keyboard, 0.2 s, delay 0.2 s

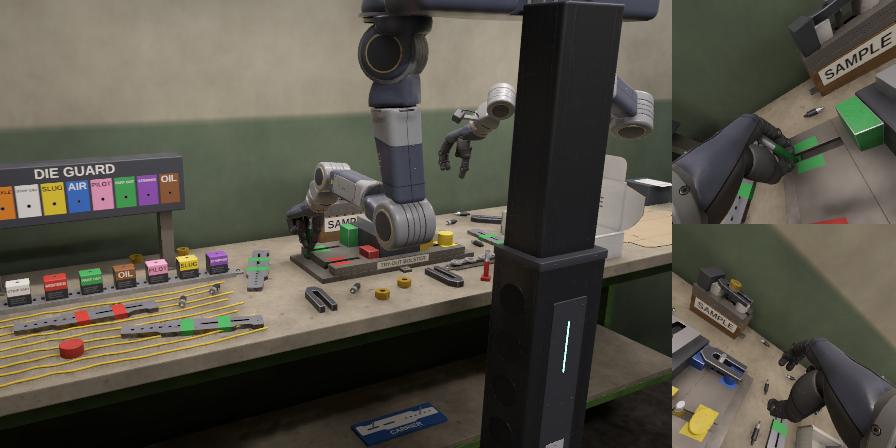R 316 300 1617, -7 99 13, -46 -15 87, 53, tips 15 13 124, 24 80 125, 7 81 125, -10 40 66, -21 39 60. L -64 463 1472, -2 99 11, 59 10 -80, 0, tips 15 -38 124, 24 -56 126, 6 -49 124, -10 -43 56, -22 -42 50. Base. Camera 518, 0 27 96, 100 -1 0

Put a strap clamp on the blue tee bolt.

L> d11 r1 w6 x1
